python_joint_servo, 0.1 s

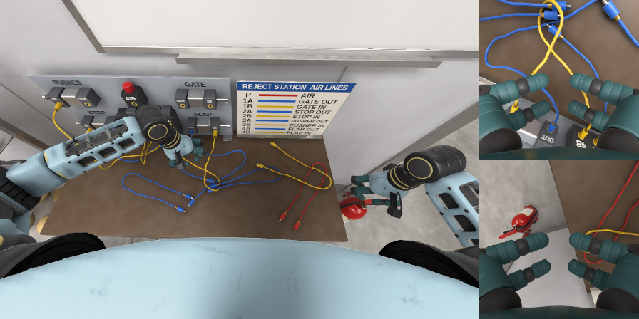R joints -38 51 25 131 55 -96 -55, 287 -386 131, 0 0 -100, 29 96 0, 20, tips 19 -18 109, 19 18 109, -19 18 109, -19 -18 109. L joints 41 56 -62 116 63 -76 -15, 412 175 119, 8 -20 -98, -36 91 -21, 20, tips 19 18 109, 19 -18 109, -19 -18 109, -19 18 109. Torso joints 834. Base. Head 1 62. Camera 116 2 675, 47 1 -88, 2 -100 0
right.servo_j([-0.664, 0.888, 0.441, 2.281, 0.963, -1.669, -0.967])
right.gripper.move(0.020)
right.move_thumb(0.019, -0.018, 0.109)
right.move_index(0.019, 0.018, 0.109)
right.move_middle(-0.019, 0.018, 0.109)
right.move_ring(-0.019, -0.018, 0.109)
left.servo_j([0.710, 0.975, -1.080, 2.025, 1.107, -1.325, -0.263])
left.gripper.move(0.020)
left.move_thumb(0.019, 0.018, 0.109)
left.move_index(0.019, -0.018, 0.109)
left.move_middle(-0.019, -0.018, 0.109)
left.move_ring(-0.019, 0.018, 0.109)
torso.move(0.834)
base.move(0.000, 0.000, 0.000)
head.move(0.022, 1.079)

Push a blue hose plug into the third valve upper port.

right.servo_j([-0.660, 0.890, 0.438, 2.279, 0.963, -1.668, -0.967])
left.servo_j([0.687, 0.789, -1.126, 2.064, 0.899, -1.488, 0.307])
left.move_ring(-0.019, 0.019, 0.109)
